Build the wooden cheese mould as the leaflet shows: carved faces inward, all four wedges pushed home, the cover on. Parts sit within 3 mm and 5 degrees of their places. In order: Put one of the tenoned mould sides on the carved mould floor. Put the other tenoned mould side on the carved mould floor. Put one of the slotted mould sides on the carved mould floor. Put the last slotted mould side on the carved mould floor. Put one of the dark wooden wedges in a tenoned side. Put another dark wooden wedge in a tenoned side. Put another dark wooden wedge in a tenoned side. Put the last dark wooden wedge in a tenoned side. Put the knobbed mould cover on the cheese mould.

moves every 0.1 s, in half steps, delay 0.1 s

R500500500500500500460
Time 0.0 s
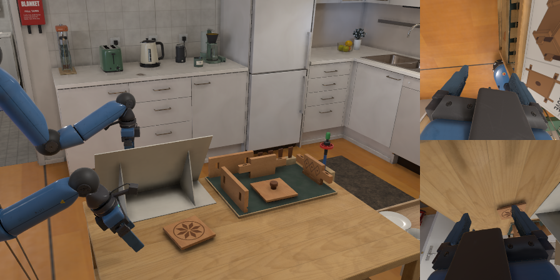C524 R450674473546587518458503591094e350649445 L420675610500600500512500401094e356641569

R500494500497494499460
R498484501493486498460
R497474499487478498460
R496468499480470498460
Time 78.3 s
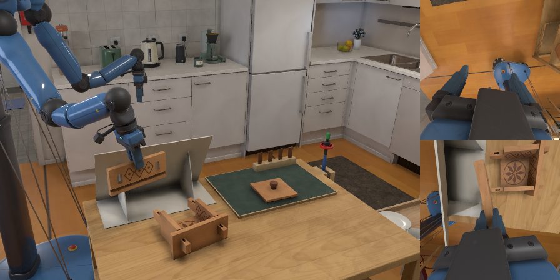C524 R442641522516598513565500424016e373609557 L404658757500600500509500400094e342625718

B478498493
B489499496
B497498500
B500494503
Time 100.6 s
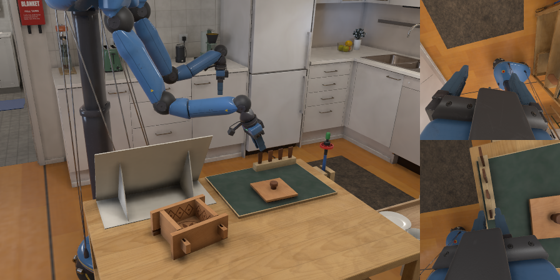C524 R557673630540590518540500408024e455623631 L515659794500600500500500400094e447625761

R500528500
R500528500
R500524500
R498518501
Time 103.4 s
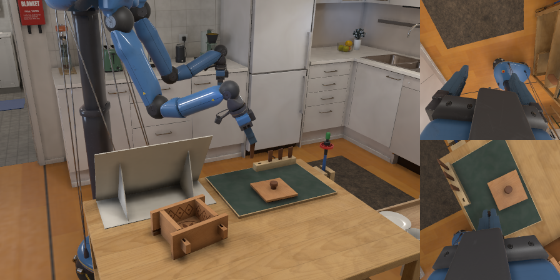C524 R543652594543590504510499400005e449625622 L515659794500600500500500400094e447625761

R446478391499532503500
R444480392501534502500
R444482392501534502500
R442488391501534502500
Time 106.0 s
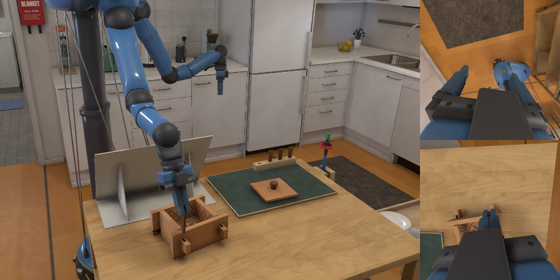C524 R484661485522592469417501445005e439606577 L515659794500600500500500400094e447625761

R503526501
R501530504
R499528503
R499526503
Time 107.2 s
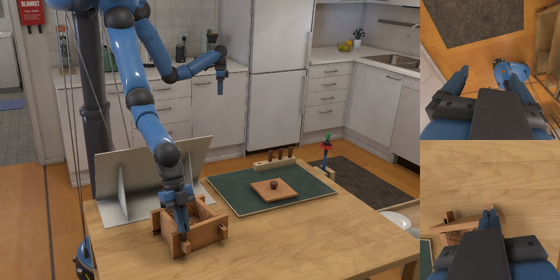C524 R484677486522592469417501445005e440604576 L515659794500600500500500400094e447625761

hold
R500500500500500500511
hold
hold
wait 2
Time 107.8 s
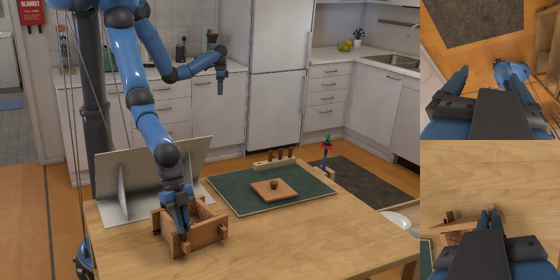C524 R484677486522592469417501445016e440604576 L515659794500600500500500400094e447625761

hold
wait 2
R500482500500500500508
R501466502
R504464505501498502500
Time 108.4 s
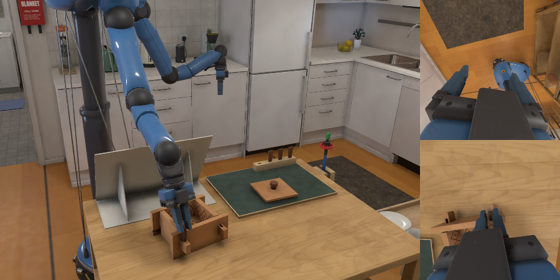C524 R484674486522592468417501445016e440605576 L515659794500600500500500400094e447625761

R512470511500496500500
R529478526500494500500
R548488544500490500500
R567490558498482501500
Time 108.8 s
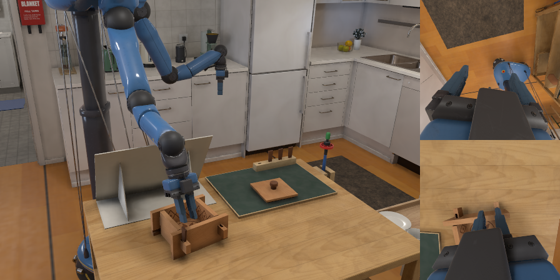C524 R489668490523592469419500442024e440607579 L515658794500600500500500400094e447625761

R578494572498478501500
R583494581496476501500
R582496585494476502500
R581496588494474500500
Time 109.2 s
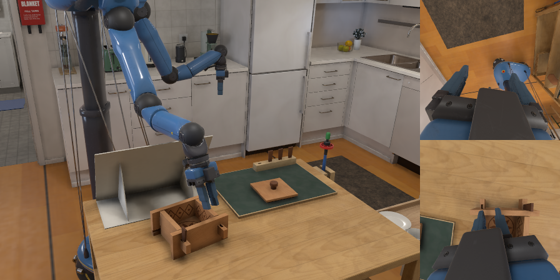C524 R506667507527592471430498429024e445613588 L515659794500600500500500400094e447625761

R580496586494474500500
R578498586492472502500
R578500586492470502500
R578500586494470502500
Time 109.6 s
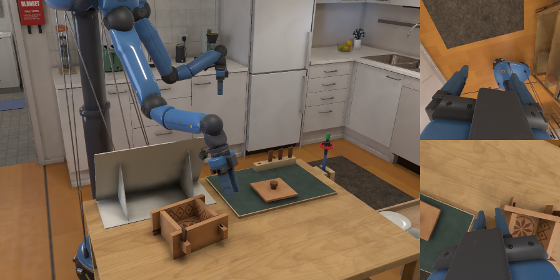C524 R524666526531591472446492416024e449617599 L515659794500600500500500400094e447625761

R577498589497470503500
R574498592497470503500
R568500594496468501500
R557500599496468501500
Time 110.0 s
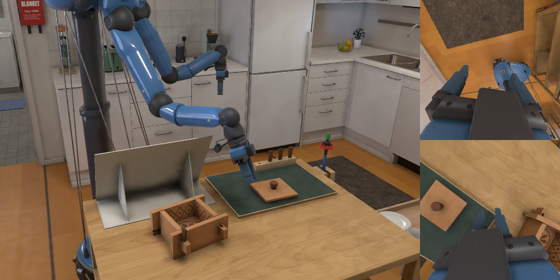C524 R541666547535590476468488406024e454618606 L515659794500600500500500400094e447625761

R551500606499468503500
R547500609501468502500
R543502608501468502500
R543502608504468501500
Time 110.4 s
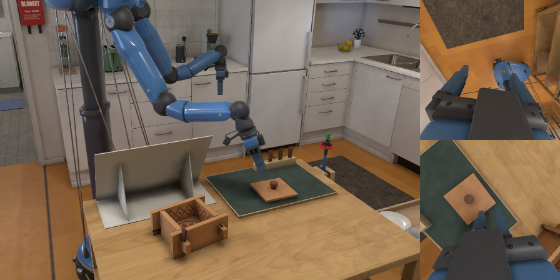C524 R552667570539591484492486401024e457619614 L515659794500600500500500400094e447625761

R544502610509468501500
R544504610509468503500
R542504611511468503500
R540502613511472501500
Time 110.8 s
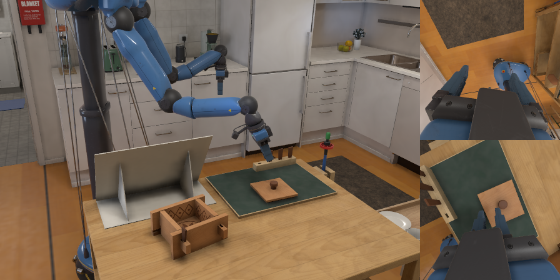C524 R562668595539592499517492402024e462617620 L515659794500600500500500400094e447625761

R536504612509474501500
R529504604507478502500
R519504593506484500500
R514504577504488501500
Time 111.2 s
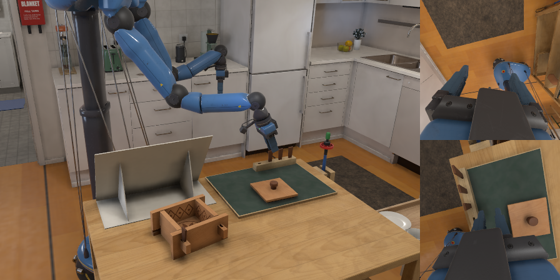C524 R569669619537592512535498406024e468614626 L515659794500600500500500400094e447625761

R511508560503490501500
R508512537502494499500
R504514520
R502508506
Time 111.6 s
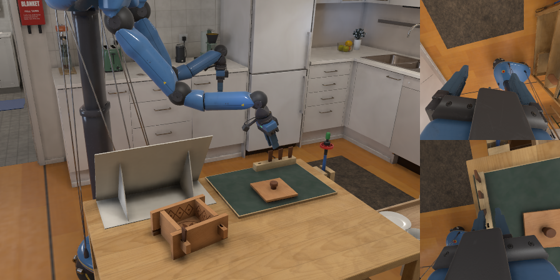C524 R571671631536592515540500408024e471613630 L515659794500600500500500400094e447625761

hold
hold
R495508512
R490520522500502500500
R490530522500504500500
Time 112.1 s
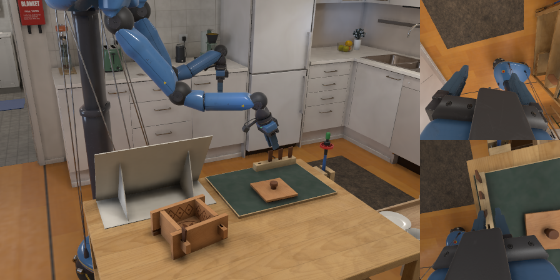C524 R571673632536592516540500408024e470613631 L515659794500600500500500400094e447625761

R494534514
R496534506
R498528501
R500514500
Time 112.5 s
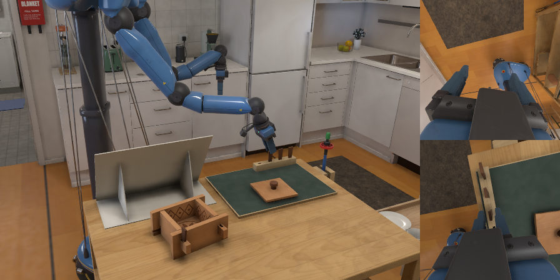C524 R569680635536592515539500408024e469614632 L515659794500600500500500400094e447625761

R500504500
hold
R498498501
hold
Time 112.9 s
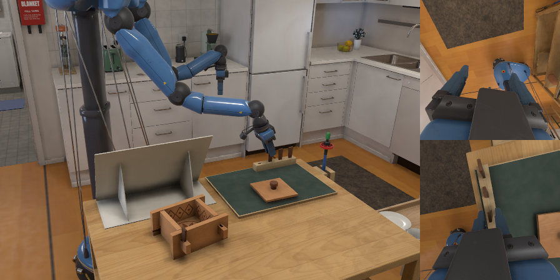C524 R570682635536592515539500408024e470614632 L515659794500600500500500400094e447625761

R498500501500500500476
R500500500
hold
hold
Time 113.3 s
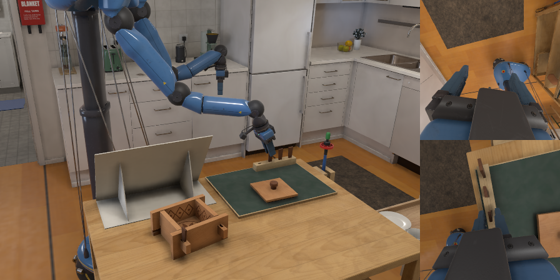C524 R569682636536592515539500408016e470614633 L515659794500600500500500400094e447625761

hold
hold
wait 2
R499480498
R499460498
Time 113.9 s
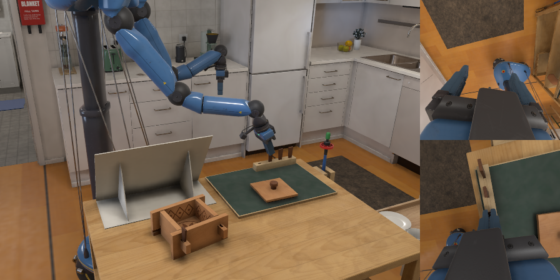C524 R569682636536592515539500408005e470614632 L515659794500600500500500400094e447625761

R499446496500502500500
R496436489500506500500
R490434463500514500500
R482440438501520502500
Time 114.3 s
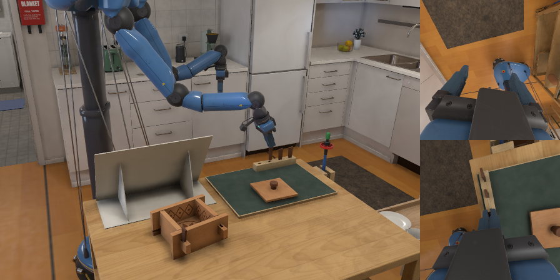C524 R569670634537592515537500407005e468615632 L515659794500600500500500400094e447625761

R473452414501524502500
R467462397499528503500
R463470392499532503500
R463474390499534503500
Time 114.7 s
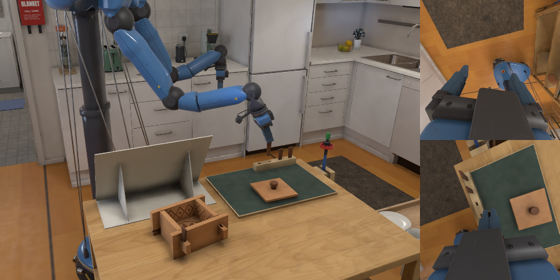C524 R564659616538592508519500402005e464617627 L515659794500600500500500400094e447625761

R461478391499534503500
R460480393501534502500
R460482393501534502500
R458482394499536503500
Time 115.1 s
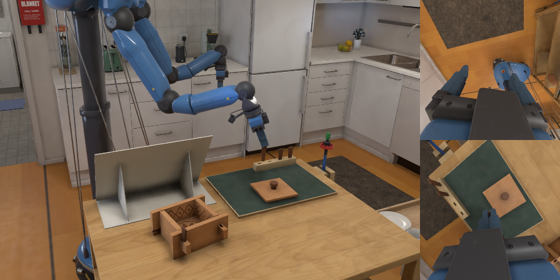C524 R555654592537593498493501400005e460619620 L515659794500600500500500400094e447625761

R456484394499536503500
R454486395501536502500
R452488396500538500500
R451492398499538503500
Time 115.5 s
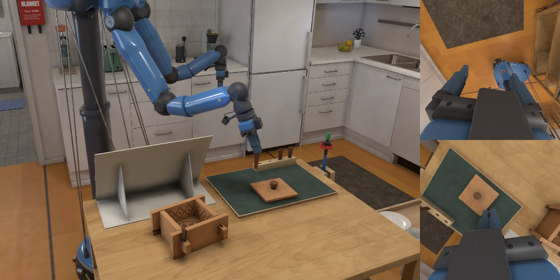C524 R545651568534593488466501406005e458618612 L515659794500600500500500400094e447625761

R451498398499536503500
R449502399501536502500
R446504398501536502500
R444508398501534502500
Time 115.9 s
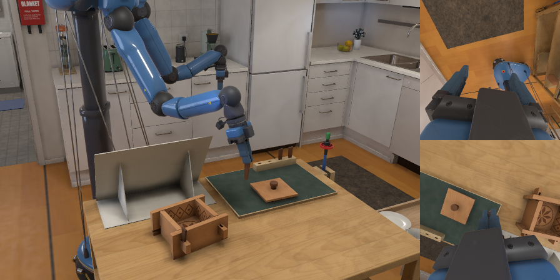C524 R534650545528594480440500420005e456616604 L515659794500600500500500400094e447625761

R444510398500532500500
R444512398500528500500
R448514403500524500500
R455518413498520501500
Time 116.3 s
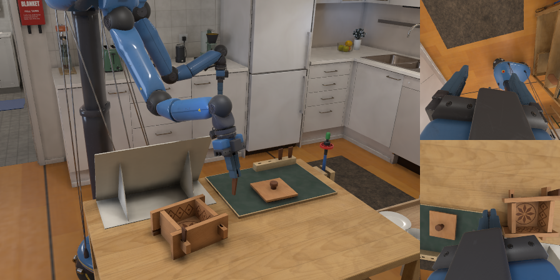C524 R522652522522594475423501437005e455611594 L515659794500600500500500400094e447625761

R465520429498512501500
R474522445
R485524467500500500500
R491524486
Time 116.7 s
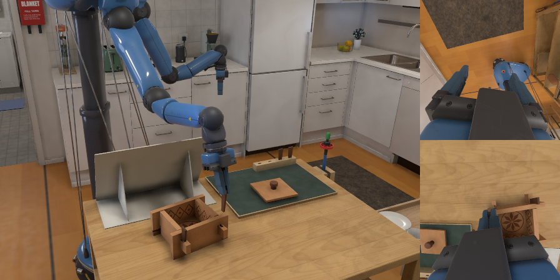C524 R514657506519594472417500445005e454606585 L515658794500600500500500400094e447625761

R497512499
R501502502
hold
R500500500
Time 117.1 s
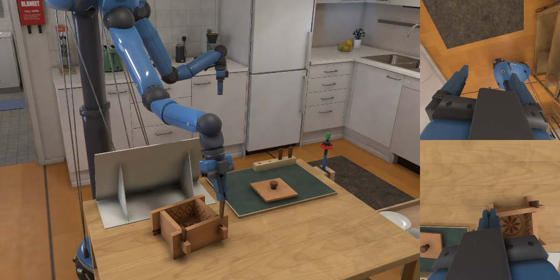C524 R513660504519594472417500444005e453605584 L515659794500600500500500400094e447625761

R500502500
R498512501
R499522503
R499528503
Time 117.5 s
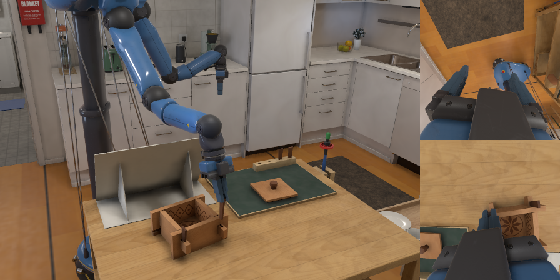C524 R513662504519594472417500444005e453605584 L515659794500600500500500400094e447625761

R499526503
R499522503
R499520503
R498518501
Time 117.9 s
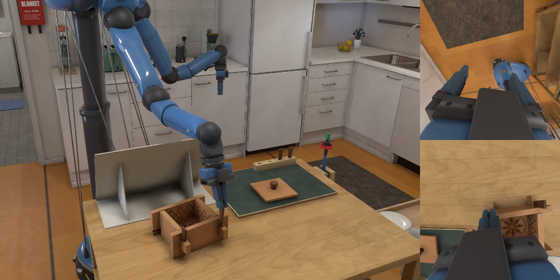C524 R513668505519594472417500444005e453605584 L515659794500600500500500400094e447625761

R500520500
R500524500
R500526500
R498524501
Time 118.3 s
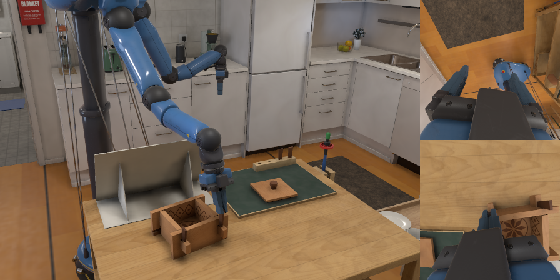C524 R513673505519594472417500444005e454604584 L515659794500600500500500400094e447625761

R498520501
R498512501
hold
hold
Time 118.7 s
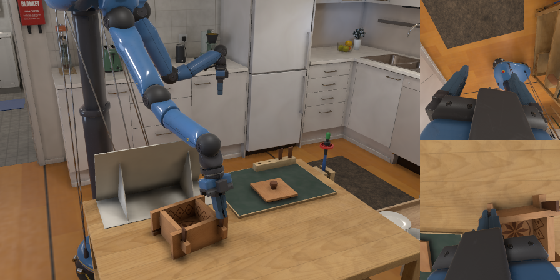C524 R512677505519594472417500444005e454603583 L515659794500600500500500400094e447625761

R500498500500500500511
hold
hold
hold
hold
